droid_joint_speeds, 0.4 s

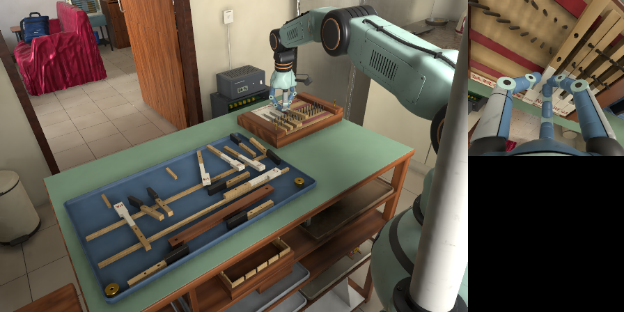R joints 16 67 38 -1 65 -105, 673 -213 885, 5 -6 -100, 2 100 -6, 7, tips 0 -17 146, 6 6 144, -5 6 144. Torso joints 305. Base. Camera -159 560 1415, 70 -46 -55, -57 -82 -5

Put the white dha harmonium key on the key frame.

[0.00, -0.04, 0.02, 0.00, 0.02, 0.00, 0.87, 0.000, -0.046, 0.012, 0.040, 0.027, 0.016, -0.043, 0.030, 0.017, 0.000, 0.000, 0.000, 0.000]
